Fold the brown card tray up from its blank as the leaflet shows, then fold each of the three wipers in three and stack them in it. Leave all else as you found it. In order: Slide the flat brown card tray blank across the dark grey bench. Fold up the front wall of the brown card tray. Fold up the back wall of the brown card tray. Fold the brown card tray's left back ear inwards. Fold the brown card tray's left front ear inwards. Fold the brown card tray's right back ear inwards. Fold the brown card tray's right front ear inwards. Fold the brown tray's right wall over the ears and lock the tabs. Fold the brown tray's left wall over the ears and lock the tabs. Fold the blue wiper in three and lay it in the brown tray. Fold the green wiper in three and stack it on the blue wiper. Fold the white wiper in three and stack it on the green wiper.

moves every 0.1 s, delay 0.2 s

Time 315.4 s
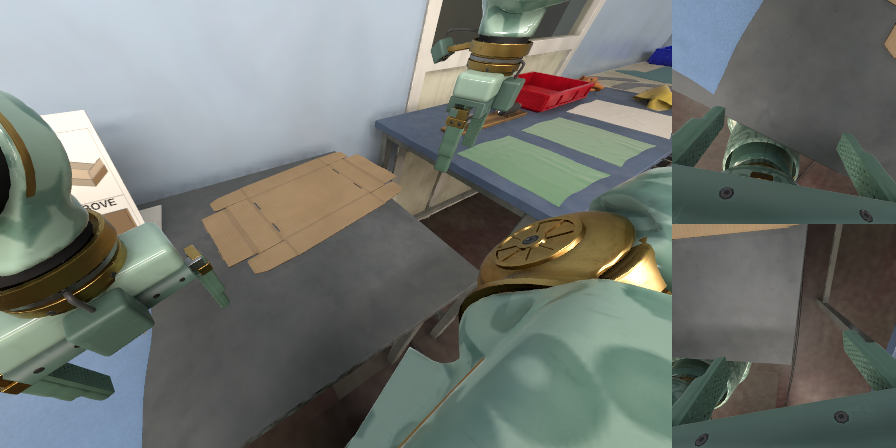C545 R555550343501600500568499574110e598482287 L456567272500600500567500574110e404511221 E452545

hold
E509498
E531495
E563489
E596484
E622479
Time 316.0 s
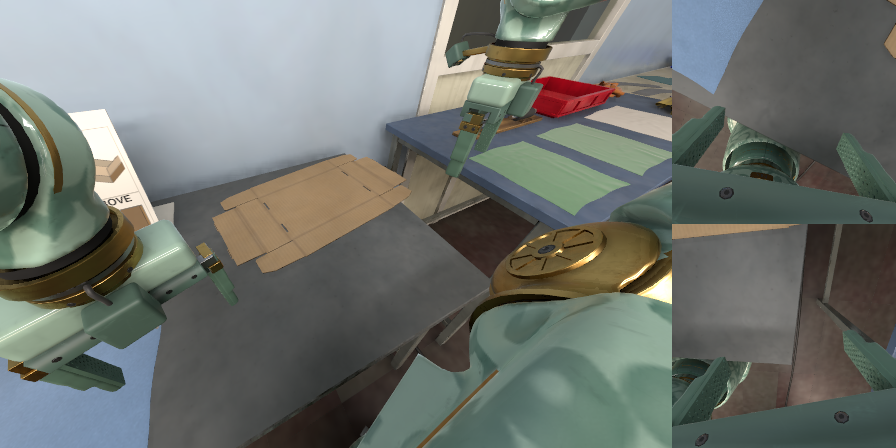C544 R568551336501600500576499565110e604483275 L461567277500600500575500566110e404512232 E459544

E637477
E640476
E630478
E607482
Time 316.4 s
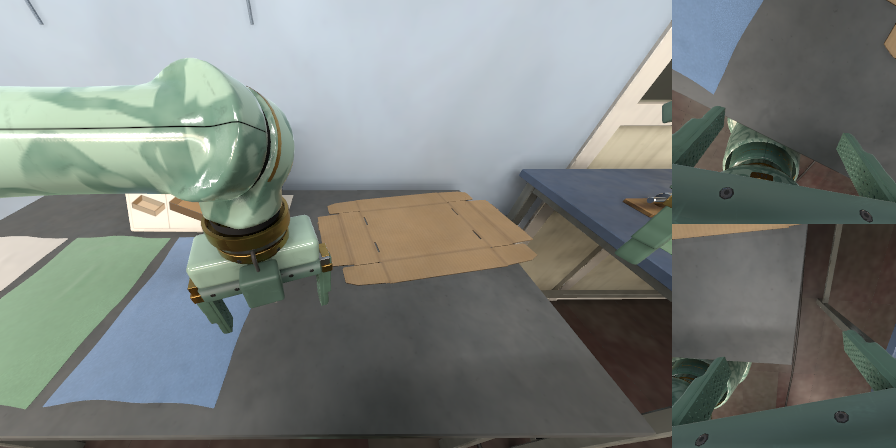C538 R614553283501600500599499515110e612485212 L492569290500600500599500516110e420514283 E491538

E573487
hold
hold
hold
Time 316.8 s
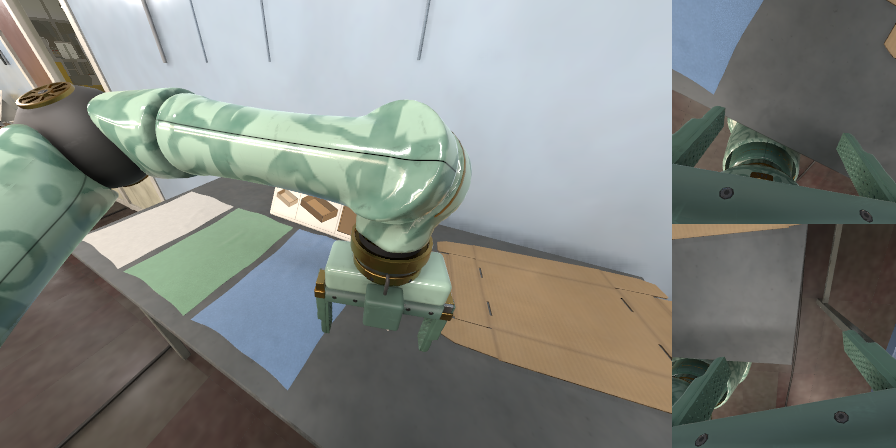C535 R626554237500600499597499477110e598486172 L516571289500600500598500478110e446515309 E513535

hold
hold
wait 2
L482499505
L465499511
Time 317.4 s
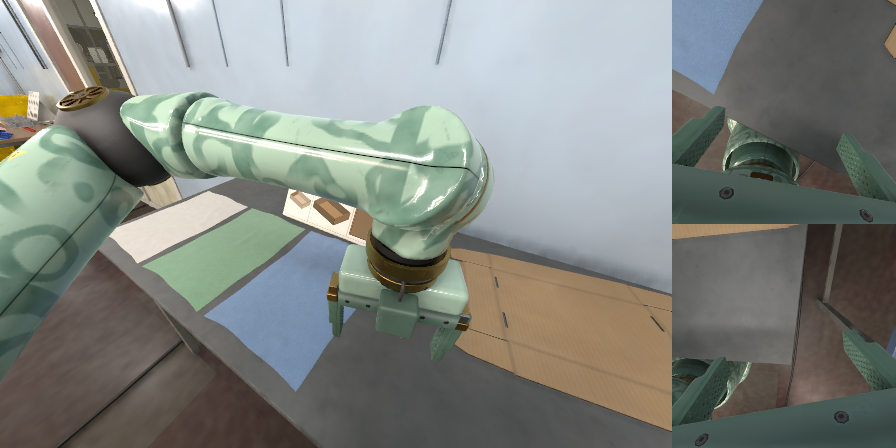C534 R626554234500600499597499475110e597486170 L517571289500600500597500476110e447515310 E514534

L459499513
R499499499 L459499512
L459499512e455509496
L459499512
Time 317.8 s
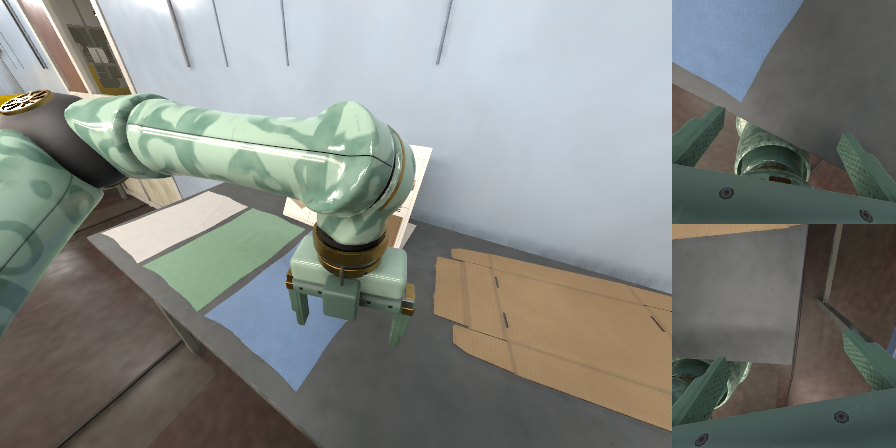C534 R627554234500600499597500475110e597486170 L500570294501600500597499476110e429516310 E514534

L459499513
L459499512
L459499512
L459499513
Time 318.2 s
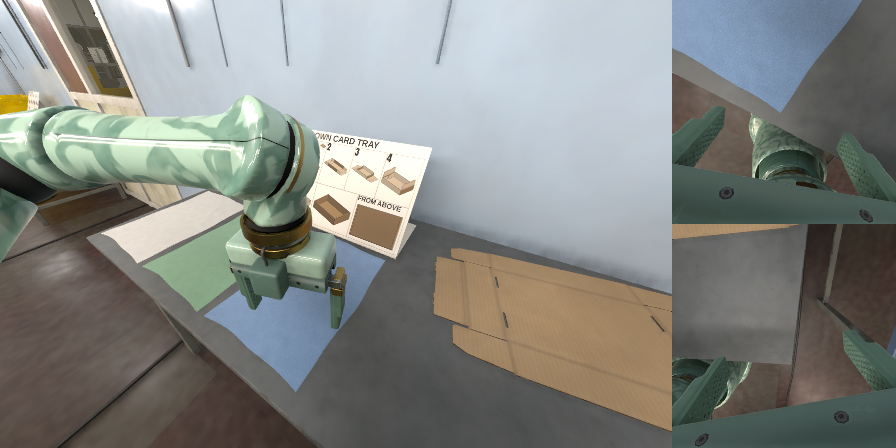C534 R626554234500600499597500475110e597486170 L482570299501600500597499476110e410520305 E514534

L459499513
L459499512
L459499512
L459499513
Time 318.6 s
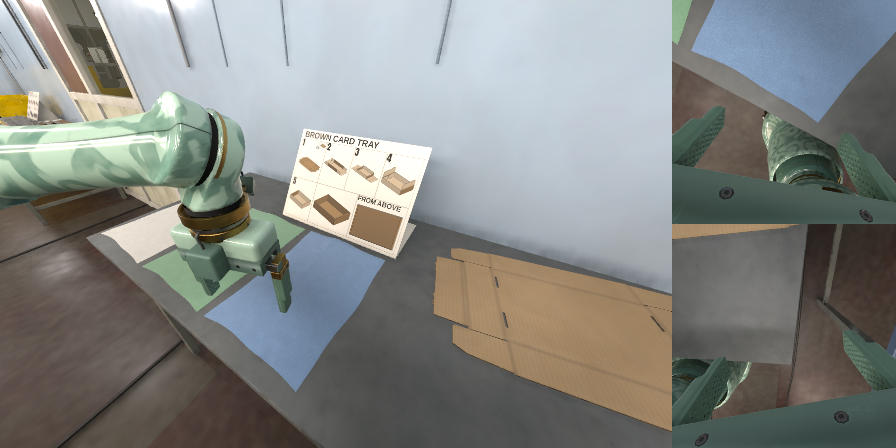C534 R626554234500600499597500475110e597486170 L464570305501600500597499476110e393525296 E514534

L460499513
L462499511
L476499507
hold
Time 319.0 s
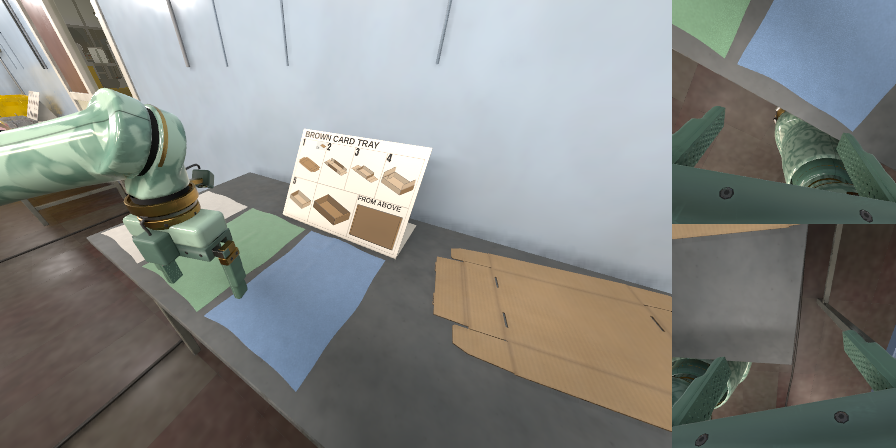C534 R626554234500600499597500475110e597486170 L447569311501600500597499476110e380530285 E514534

hold
hold
E498502
E482512
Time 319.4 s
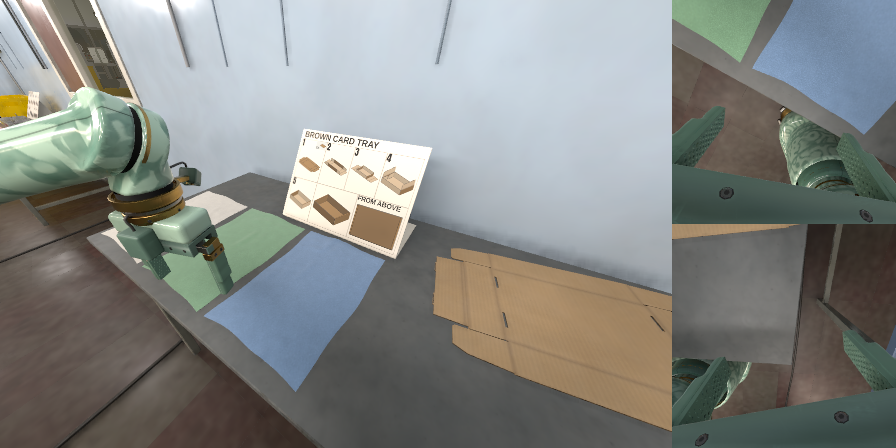C534 R626554234500600499597500475110e597486170 L445569311501600500597500476110e380531284 E514534

E453530
E422550
E402562
E402562
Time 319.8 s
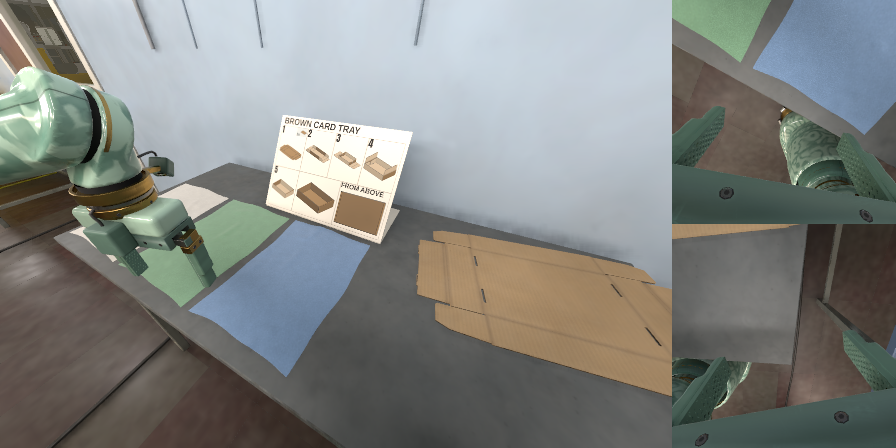C540 R624552256500600499600499491110e605484187 L432567302500600500600500492110e372528264 E505540

E423549
hold
hold
hold
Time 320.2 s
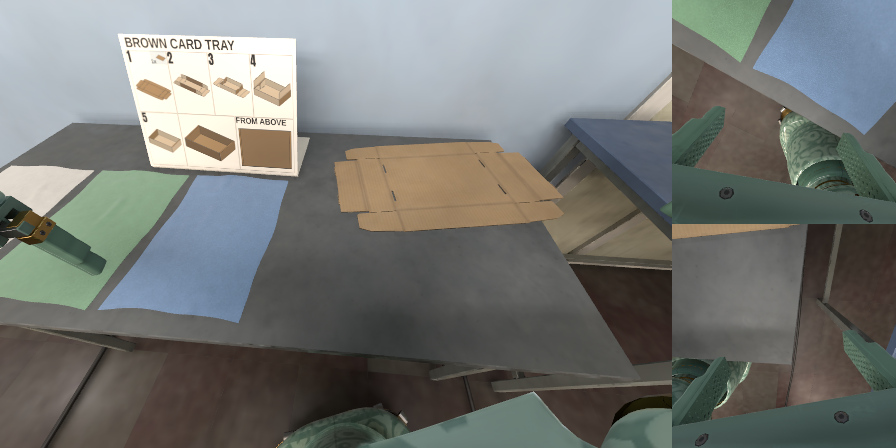C554 R607547300501600500596499527110e613480229 L411563275500600500596500528110e368524219 E484554

hold
hold
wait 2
B500498498
B498491490
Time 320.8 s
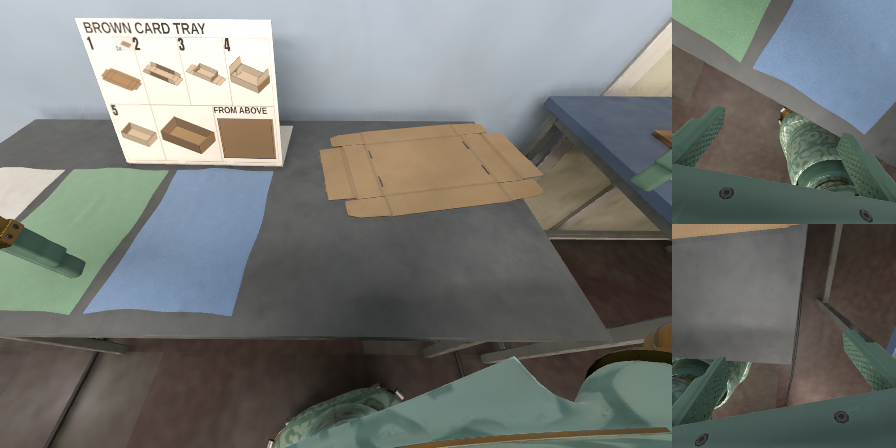C554 R605547302501600500596499529110e613479232 L410563274500600500595500530110e369524216 E483554

B496480479
L503498499 B494469467
B492462458
B491456452
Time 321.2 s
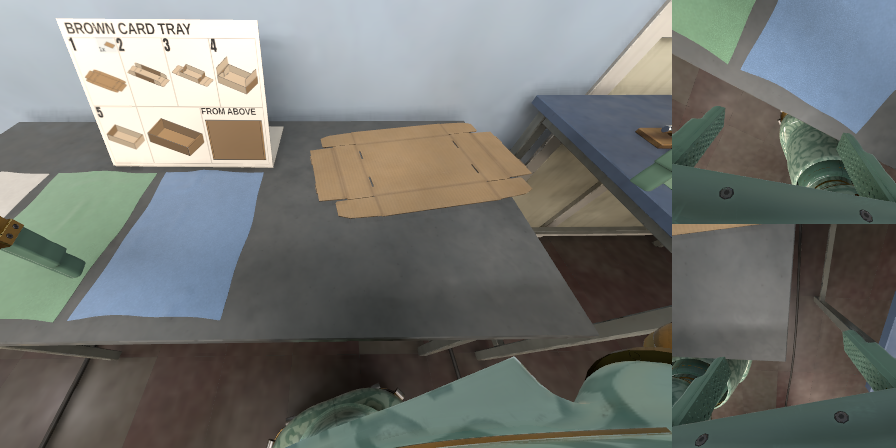C554 R605547302501600500596499529110e616479231 L410563274501600501595499530110e372524219 E483554

B490453450
B490455451
B492458455
B494466464
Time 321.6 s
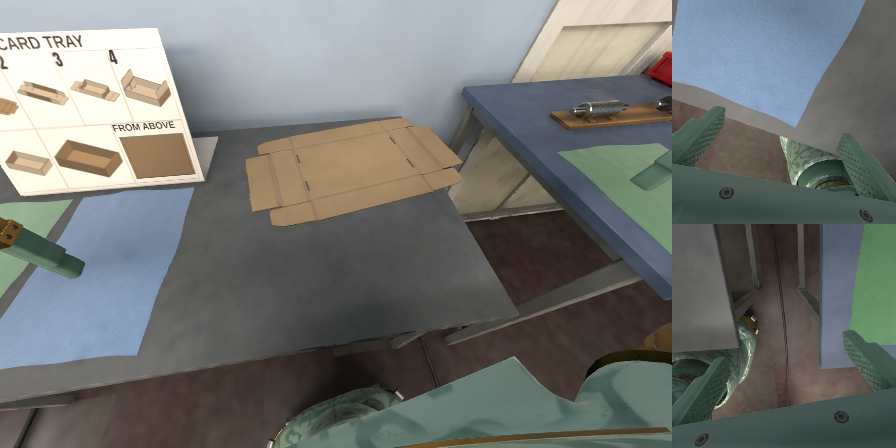C554 R605547302501600500596500529110e616479230 L410563273500600500595500530110e372524219 E483554

B495476474
B497487486
hold
hold
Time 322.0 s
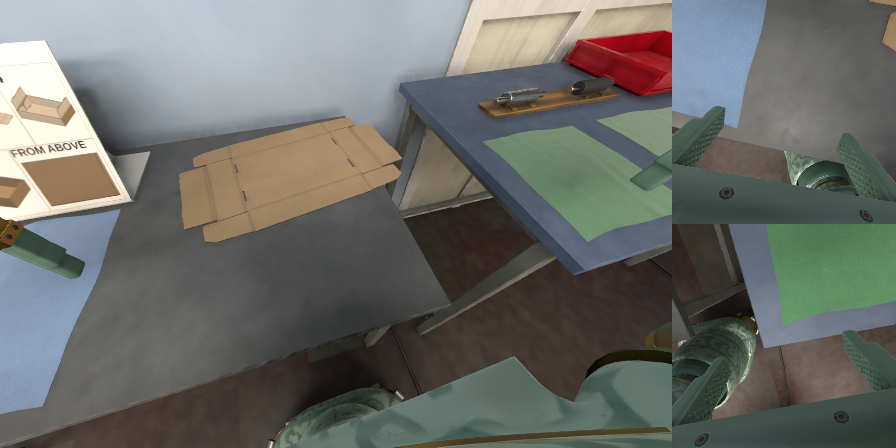C554 R605547302500600500596500529110e613479232 L410562273500600500595500530110e368524216 E483554

hold
hold
hold
hold
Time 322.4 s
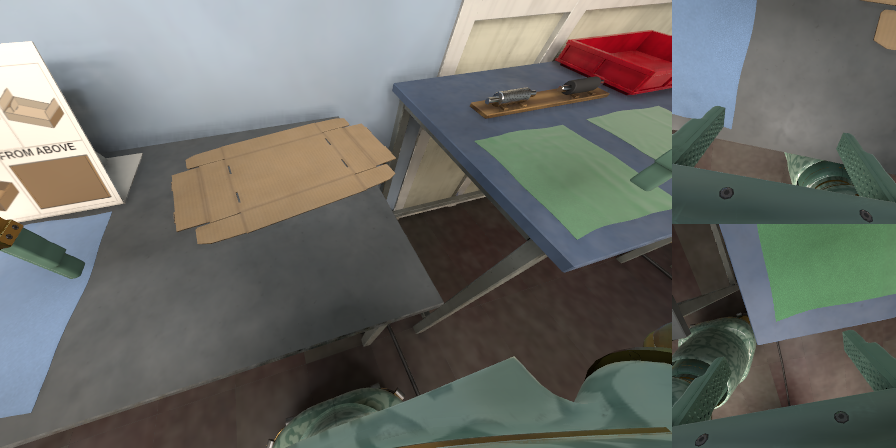C554 R605547302501600500596500529110e613479232 L410563273500600500595500530110e369524216 E483554

hold
R500500500500500501500
R499501502501499502500
R497502504503497504500
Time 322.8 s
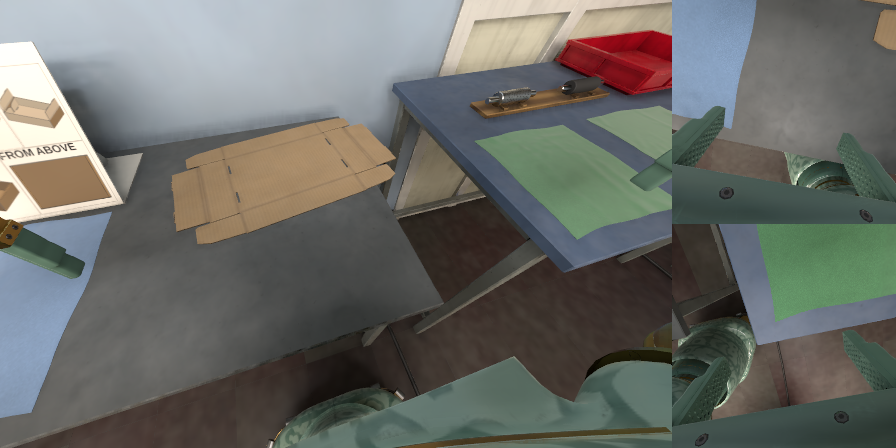C554 R605547302501600500596500529110e613479232 L410563273500600500595500530110e369524216 E483554

R494504506504495507500e516517498
R492505509506494510500e521523499
R489505512507493511500e523527500
R485504514508491512500e524531503
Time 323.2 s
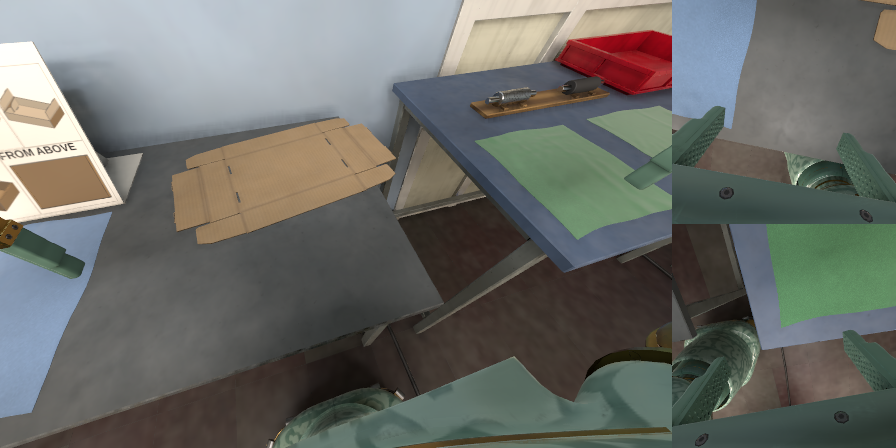C554 R603549305492600504594506534110e620486232 L410563273500600500595500530110e369524216 E483554

R481503517510489514500e525536507
R476501520511487515500e525541511
R470498522513485516500e524545518
R464493524514482516500e521546524
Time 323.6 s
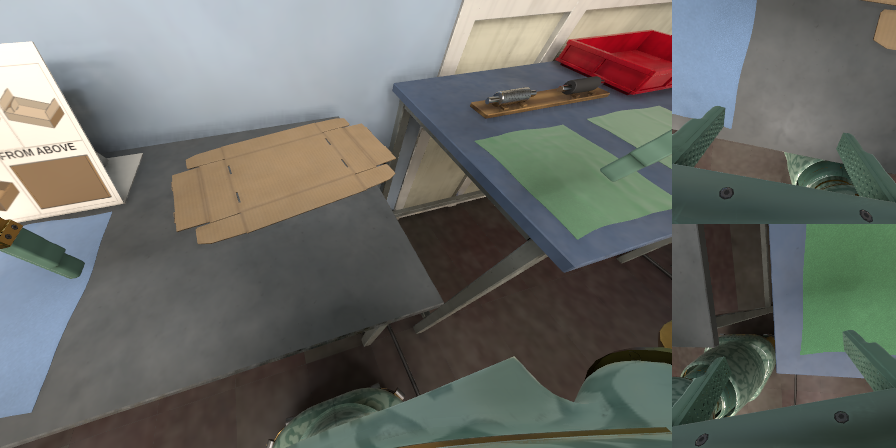C554 R596551312471595514585519550110e631502235 L410563274500600500595500530110e369524216 E483554

R459487524516480515500e516546532
R453482524517479515500e511544538
R448475521518478514500e504539546
R444471517518477513500e497532551
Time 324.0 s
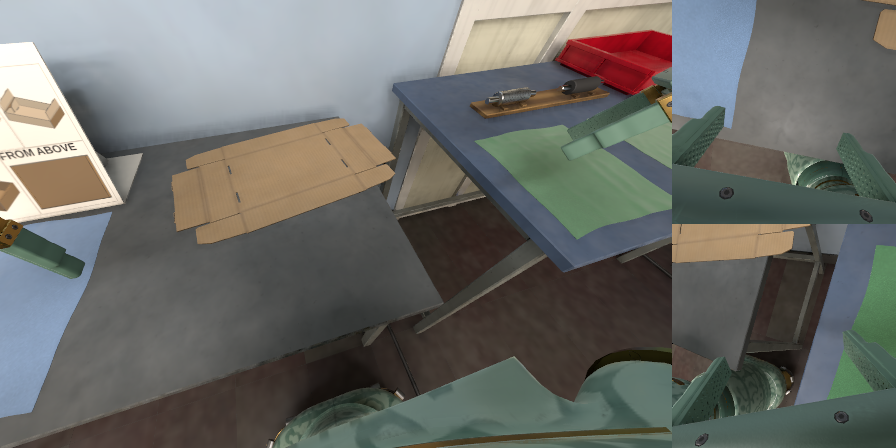C554 R579547323444580522561522576110e638522249 L410562273500600500595500530110e369524216 E483554

R444474514514477510500e490523557
R446486511508478505500e482516560
R448497509503479501500e476508560
R449504507500480497500e469500557
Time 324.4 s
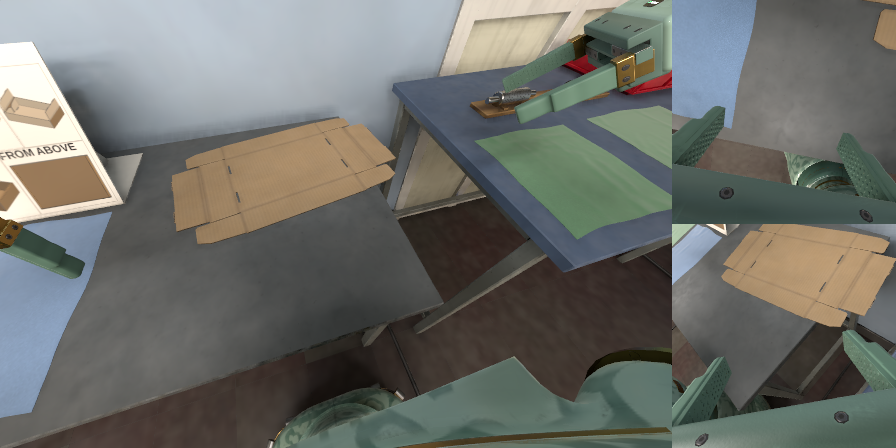C554 R554536330425565514527510596110e633533275 L410562273500600500595500530110e369524216 E483554

R448506504500481493500e463492554
R448507500500482490500e459487549
R451508497501483487500e455481543
R454509495503485485500e452477537
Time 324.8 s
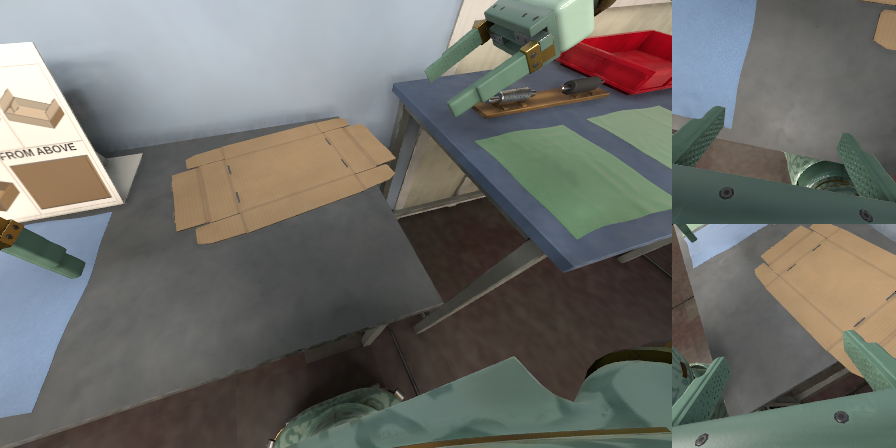C554 R531538333429570491497509600110e617530299 L410563274500600500595500530110e369524216 E483554

R457508493504487484500e452473529
R462508493505488483500e451473523
R467507494507489483500e453472516
R472507494508491483500e456473510
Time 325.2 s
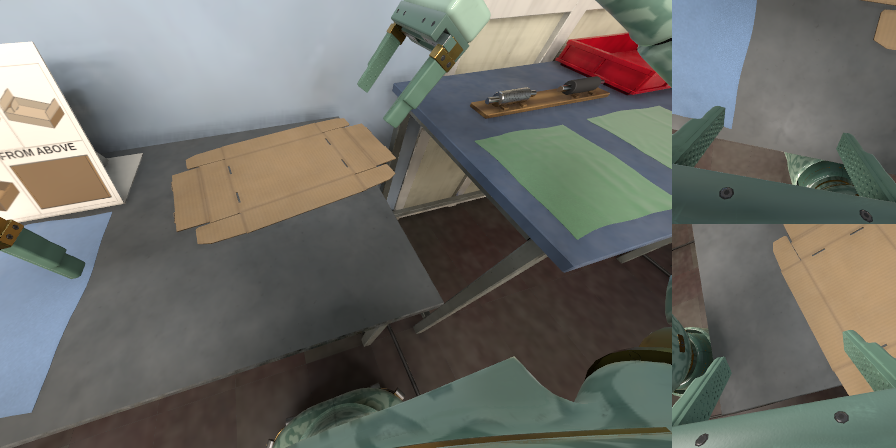C554 R511542331451585480475508597110e595519313 L410563273500600500595500530110e369524216 E483554

R476505495509492484500e459473505
R480504496509493485500e461476501
R484503497508495487500e466480499
R487501498508496488500e472482496
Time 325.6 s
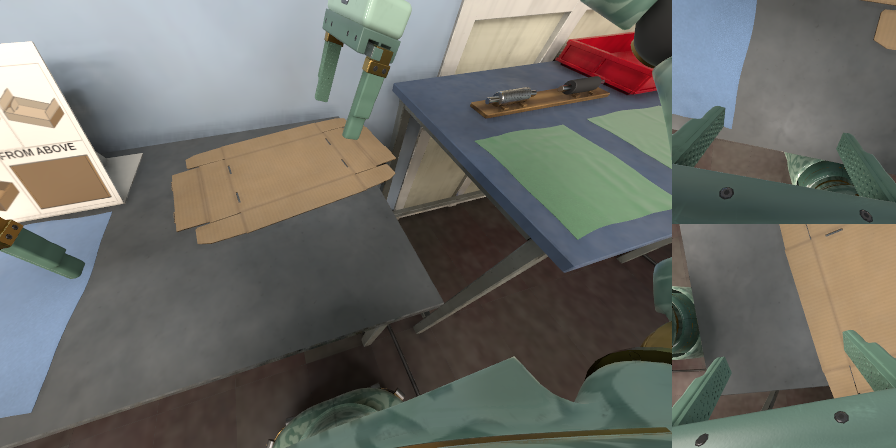C554 R499544329477596486463505593110e576507315 L410562273500600500595500530110e369524216 E483554

R490500499508497490500e475485496
R493500499506498492500e481489496
R495499499504498494500e487490495
R497499499503499496500
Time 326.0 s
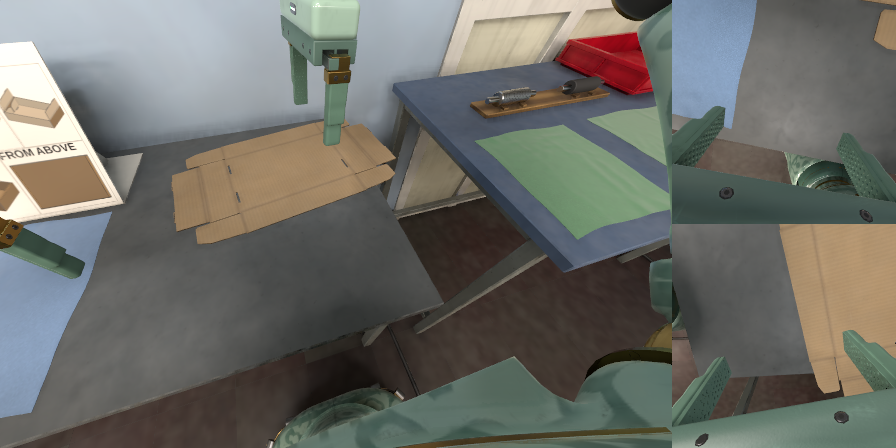C554 R493545329495600496459501591110e564501314 L410563274500600500595500530110e369524216 E483554

hold
R500499500501500500500
R500500500
R500500499
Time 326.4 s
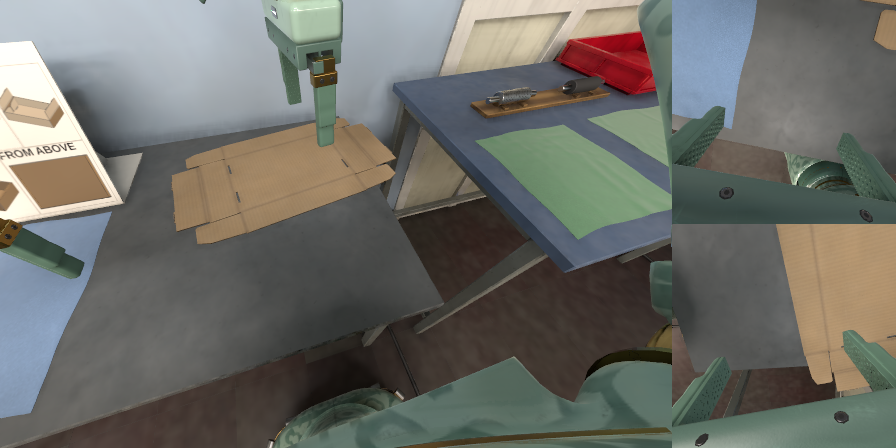C554 R492545329500600500458500591110e562498313 L410562273500600500595500530110e369524216 E483554

hold
R498506503
R493520511
R489531518
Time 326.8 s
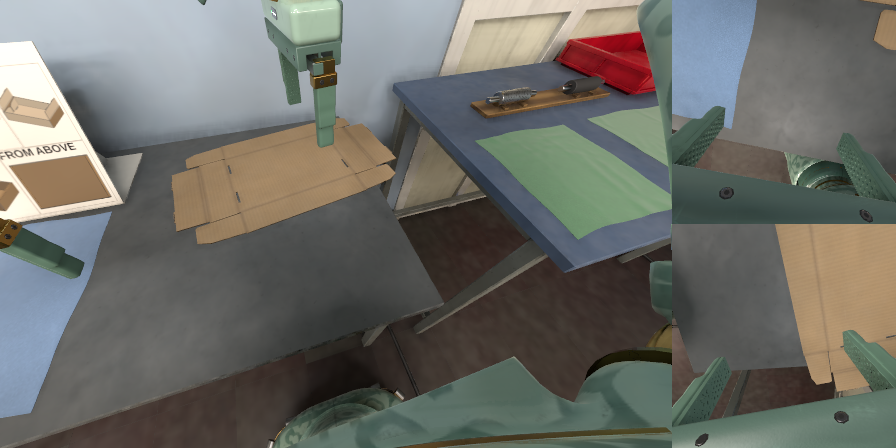C554 R492545329500600500457500590110e561499313 L410562273500600500595500530110e369524216 E483554

R488534520
R488533519
R488534519
R488535519500499501500
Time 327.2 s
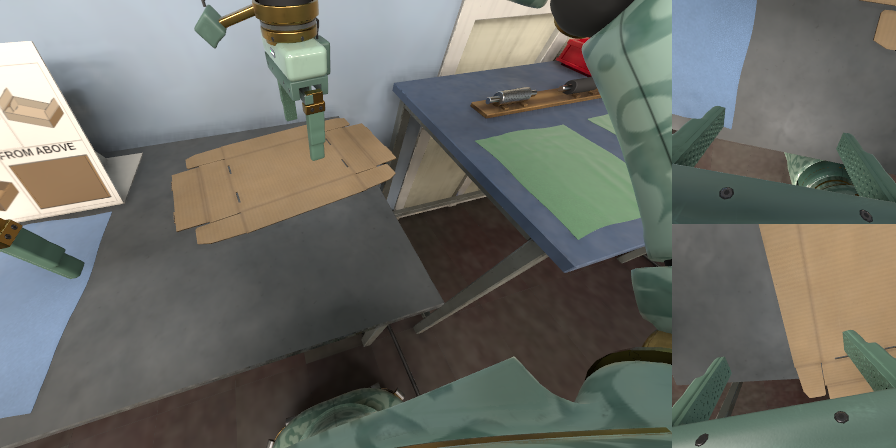C554 R487559337501600500457501591110e555509317 L410562273500600500595500530110e369524216 E483554

R488534519
R488534520
R488533519
R488534519
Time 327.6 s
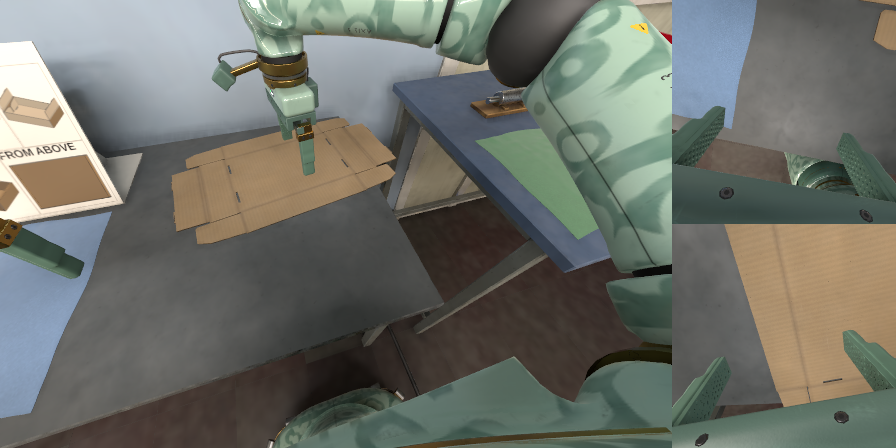C554 R482574345500600499457501590110e548521320 L410562273500600500595500530110e369524216 E483554

R488534520
R491527516
R496514507
hold
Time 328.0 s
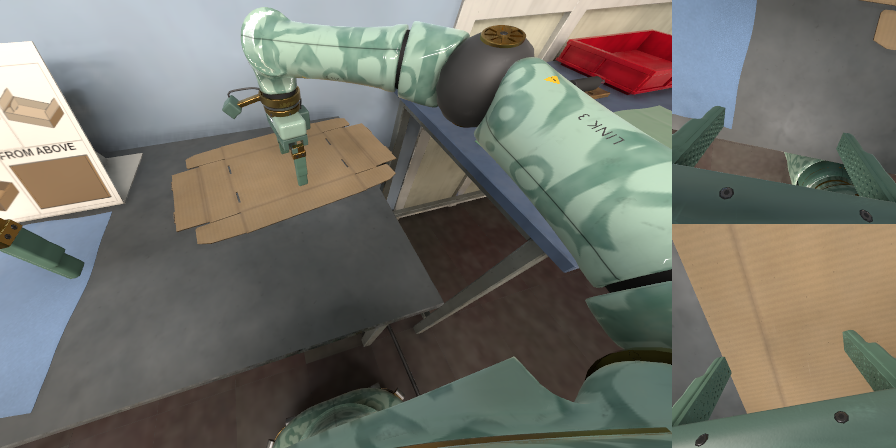C554 R477589354501600499457501590110e539532319 L410562273500600500595500530110e369524216 E483554

R500499500
hold
hold
hold
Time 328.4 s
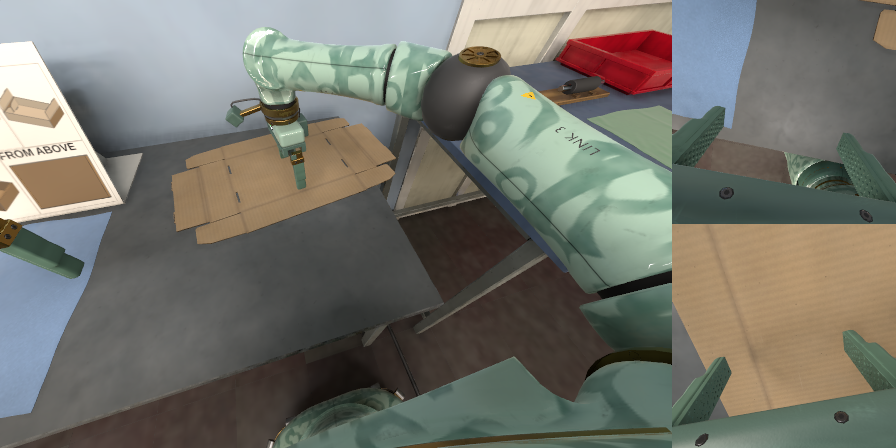C554 R476591355500600500456500590110e539533319 L410562273500600500595500530110e369524216 E483554

hold
R501497500
hold
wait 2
R500505499
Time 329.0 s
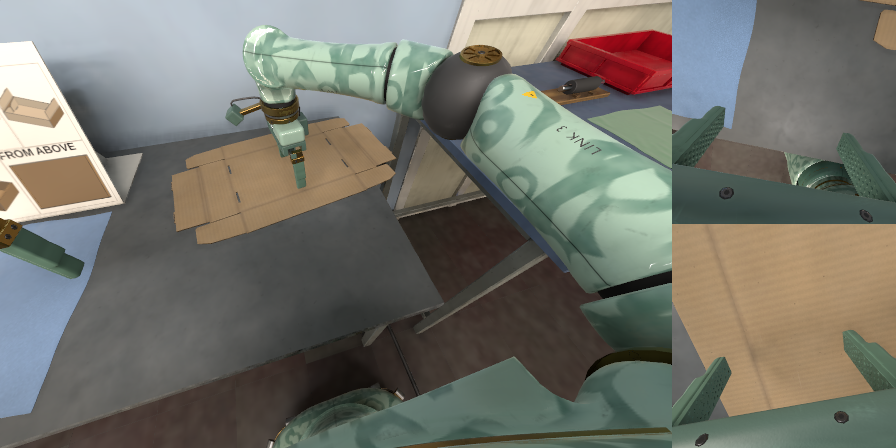C554 R476591355500600500457500590110e539532319 L410562273500600500595500530110e369524216 E483554

R500511499
R500512499
R500511500
R500509499
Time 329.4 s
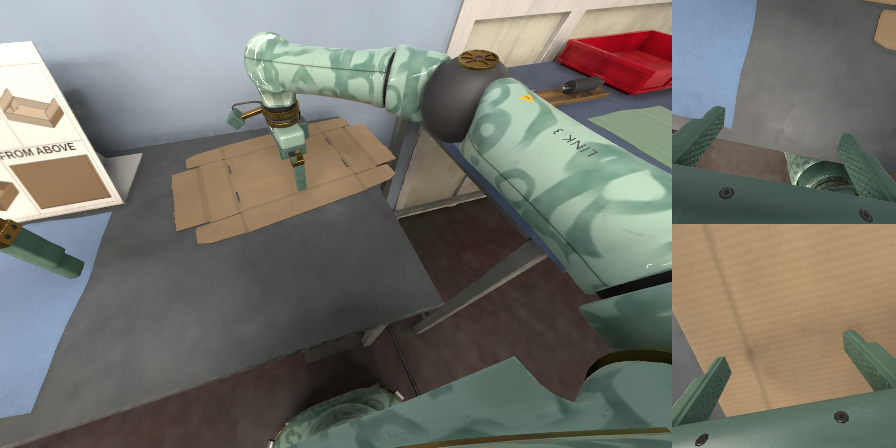C554 R476594355500600500457500590110e539535319 L410562273500600500595500530110e369524216 E483554

R500506499
R501504500e500499500
R501503500
R500503500
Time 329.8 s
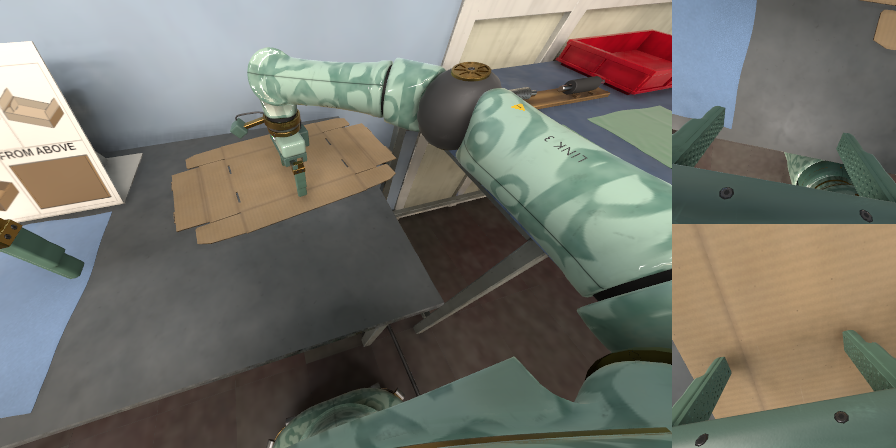C554 R476598355500600500457500590110e538536319 L410562273500600500595500530110e369524216 E483554

R500503499
R500502499
hold
hold
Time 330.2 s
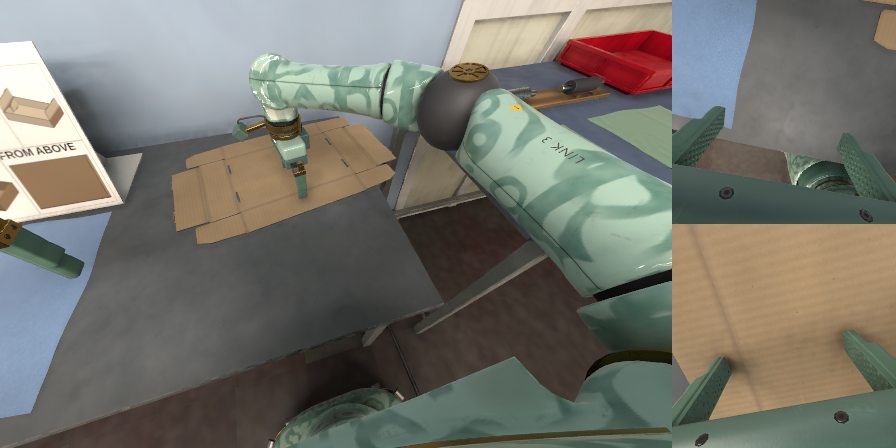C554 R476599355500600500457500590110e538536319 L410562273500600500595500530110e369524216 E483554

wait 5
R501502500
R501505500
hold
hold
hold
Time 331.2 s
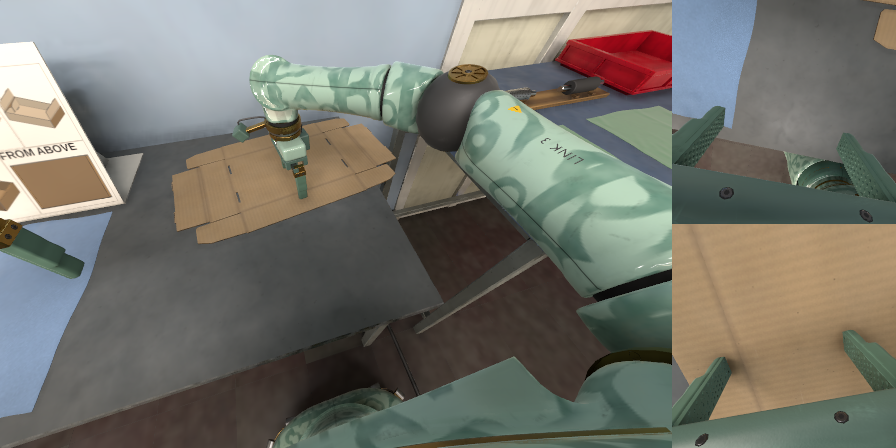C554 R476600355500600500457500590110e538537319 L410562274500600501595500530110e369524216 E483554

R501505495 L502501504500504500500
R501505491500501500500 L503503508500508500500
R501505487 L504503511500510500500
R500505485500501501500 L504503512500511500500
R500505484500501501500 L504504512500512500500
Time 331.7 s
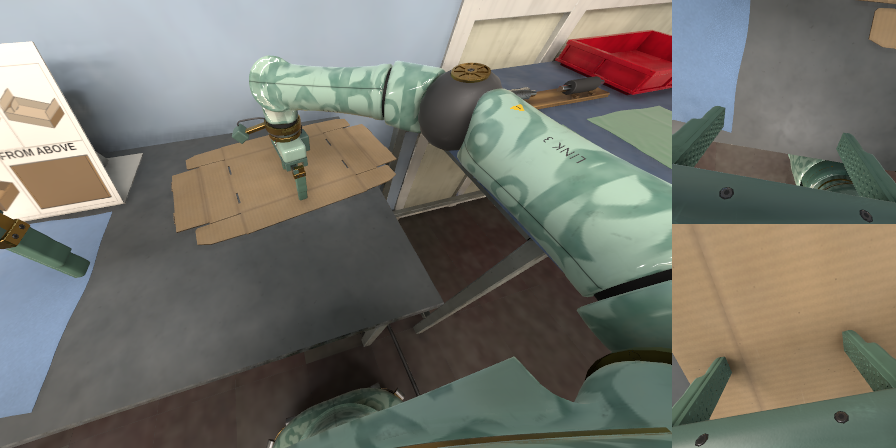C554 R477599353500600500457500590109e540536320 L411563276500600500597500522110e369524220 E483554

R500505482500502500500 L505505514500513500500
R500505481 L506505515501514500500
R501505480500502501500 L506505516501515500500
R501505479 L505506516500516500500
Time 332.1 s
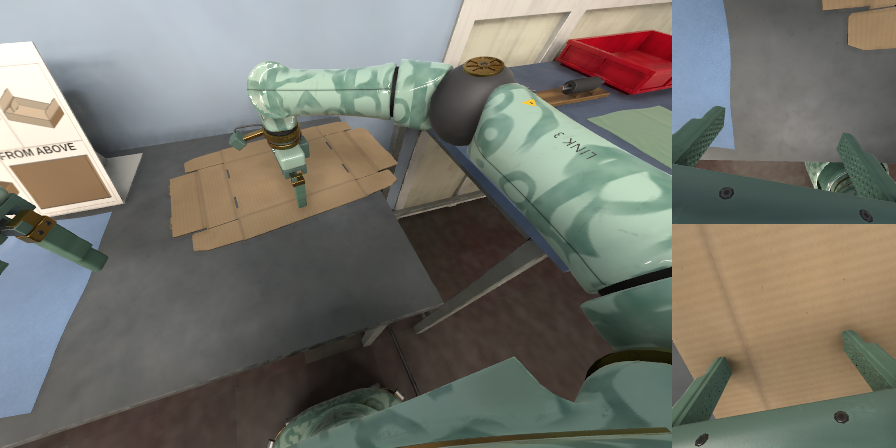C554 R477600347501600500459500591110e543535320 L413565282500600500600500503110e370525226 E483554

R501505478500502500500 L506506517500516500500
R500505478 L506506517500517500500
R500505477500502501500 L506507518501517500500
R501505477 L506507519501517500500
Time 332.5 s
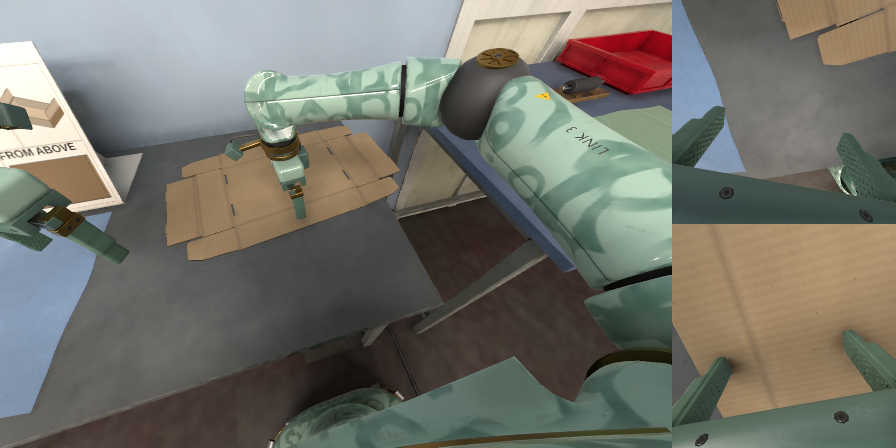C554 R477600338501600500461500592110e546533321 L416568289500600500598500478110e372527234 E483554

R501505478500502501500 L507506518500518500500
R501505476e502495500 L507506518500518500500
R501505476500502500500 L507507518501518500500
R501505476500502500500 L506507518501518500500
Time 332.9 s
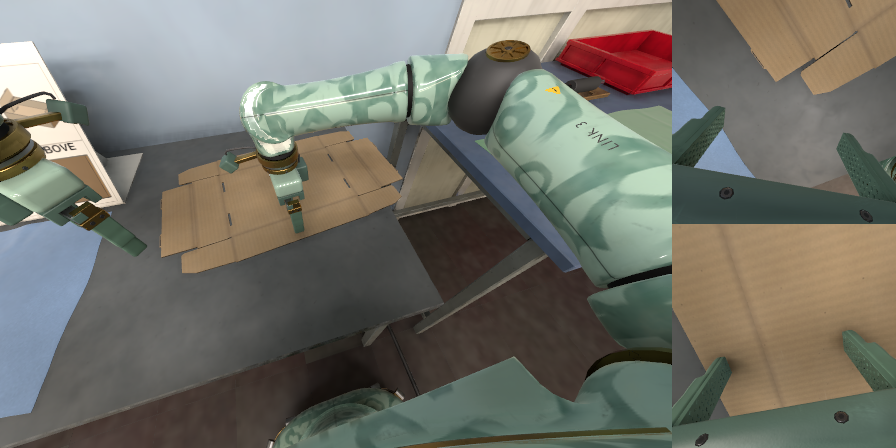C554 R477600329500600500463500593109e547530321 L418571298500600499588499452110e375530243 E483554

R501505477500502501500 L506506518500517500500
R501505478 L507506518501516500500
R501505478500502500500 L507506518501516500500
R501505478 L506506516500516500500
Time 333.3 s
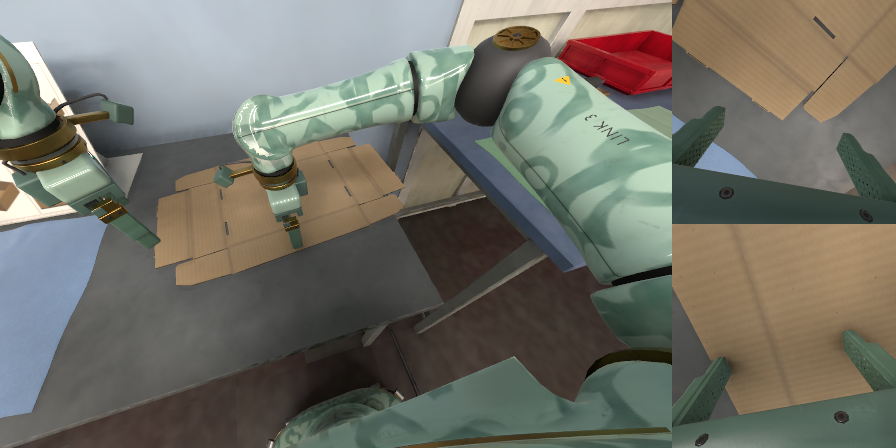C554 R478600320500600500466500594110e548528321 L421574306500600499572499430110e379534250 E483554

R501505479 L505505516501516500500
R501505480499501501500 L505506515501515500500
R501505481500502501500 L505505514501513500500
R501505483500502500500 L505504513500512501500
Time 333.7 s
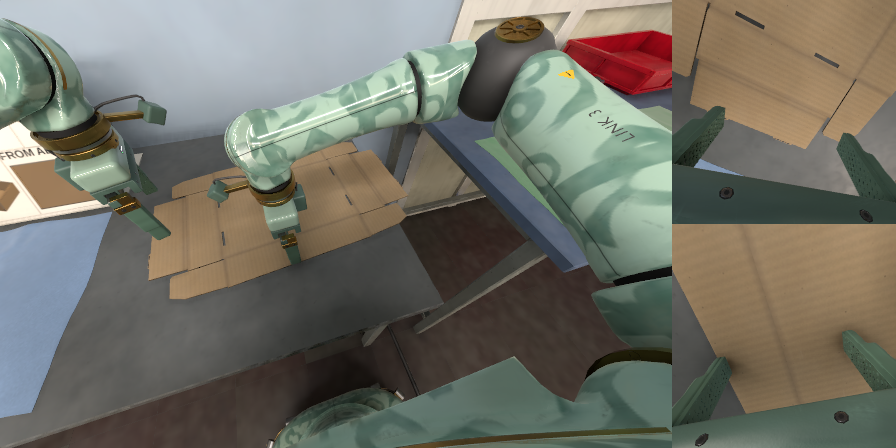C554 R478600312500600500467500594110e547527321 L424577314501600500552500415110e384538256 E483554

R501505484 L504504512500511501500
R501505485500501500500 L504504510501510500500
R500505486 L503503508501508500500
R500505491 L502501504500505500500
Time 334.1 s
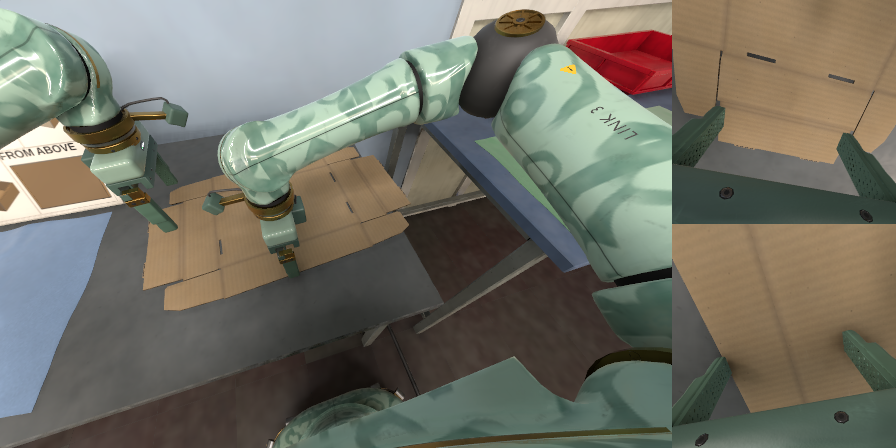C554 R478600306500600500469500595109e545525320 L425579319500600500536500407110e388541261 E483554

hold
hold
hold
hold
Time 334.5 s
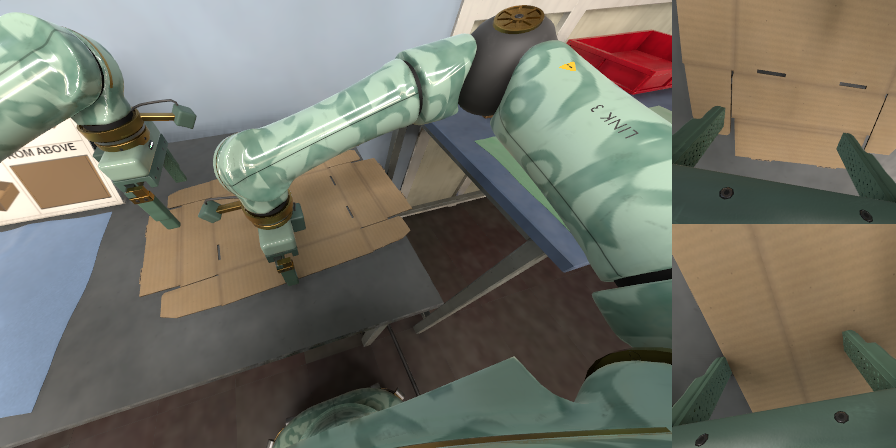C554 R478600304500600500470500595110e545525320 L426580321500600500530500404110e389542262 E483554

L500499500
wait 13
R501501497 L507501505
R501498497 L513504510500499500500
R500493499 L517505514e516507514
R500489499 L520506516501499500500
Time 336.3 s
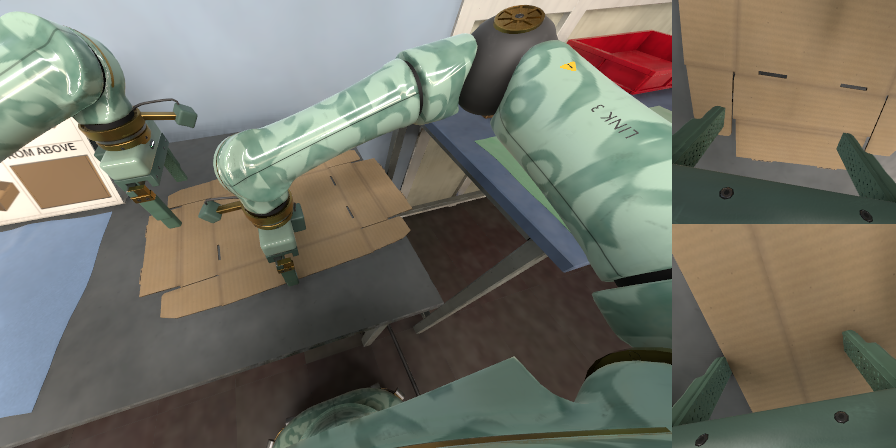C554 R478600303501600500470500595110e545525320 L428580323500600500530500405110e391542264 E483554

R502492494 L522507517501498500500
R504497490501500501500 L524508519
R505499488 L525509520500499500500
R505500487501500500500 L526509521500498500500
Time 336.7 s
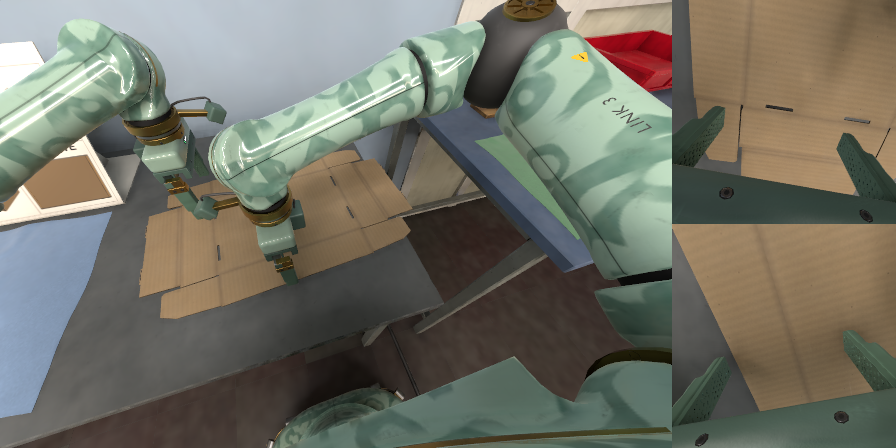C554 R479596301500600501470500595110e546522320 L437584330500600500532500405110e401544272 E483554

R505500487501500500500 L526509521501498500500
R505500487501500500500 L526509521
R505500488501500501500 L526508521501499500500
R504500489 L525508520501498500500
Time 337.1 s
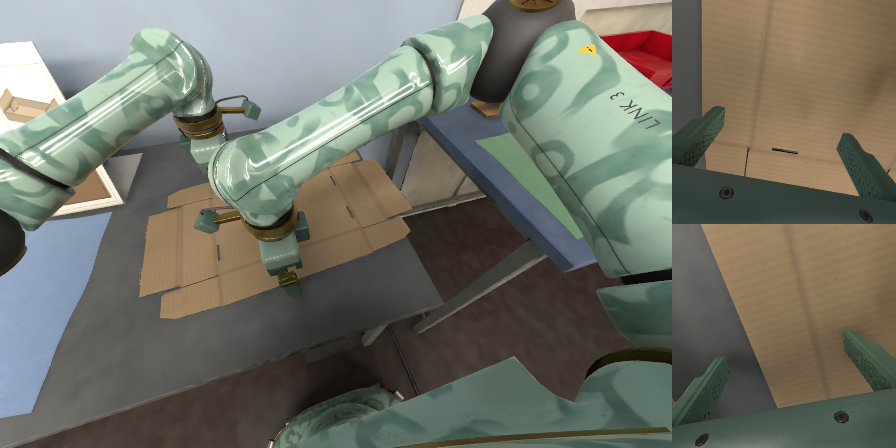C554 R481596296499600503470497595110e545520319 L449588340500600499534499406110e415546280 E483554

R504499491501500500500 L522510516
R503499492 L518512513
L514513511
R501500498 L512513509
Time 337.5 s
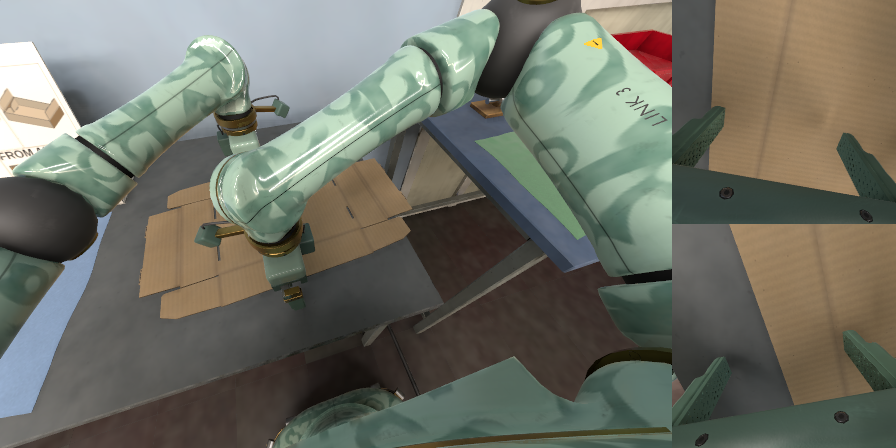C554 R482596292499600504470496595110e545519319 L459592348500600499536499407110e429547284 E483554

L507511505
L502508501
L500507499
L499507500
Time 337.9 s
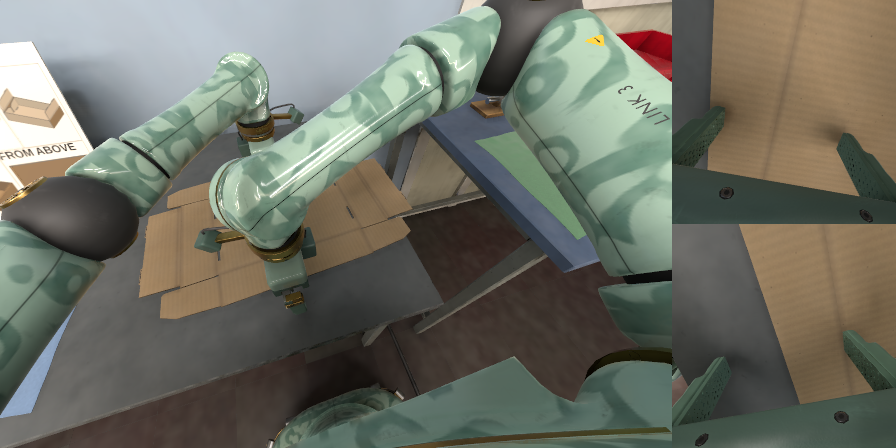C554 R483596291499600504470496595110e544519319 L463598351500600499536499407110e435548285 E483554

L500509500
L500512499
hold
hold
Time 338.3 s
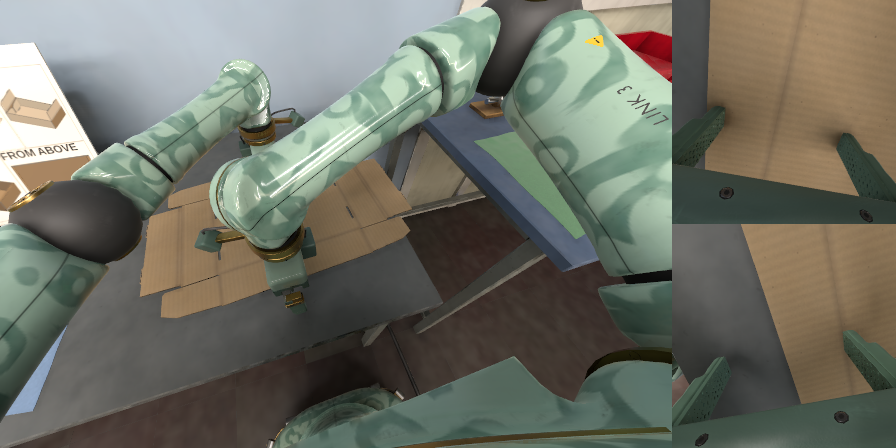C554 R483597291499600504470496595110e544519319 L463599352500600500536500407110e435549285 E483554

hold
hold
hold
R499500502
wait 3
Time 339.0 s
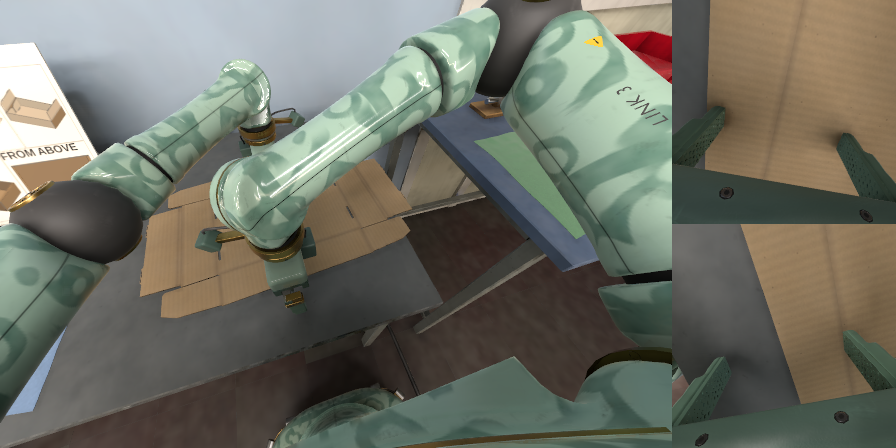C554 R482597291499600504470496595110e544519319 L463599352500600500536500407110e435549285 E483554

L501512497
L502512494
R500500501 L503512491500501500500
L504512489500502500500
L504512489
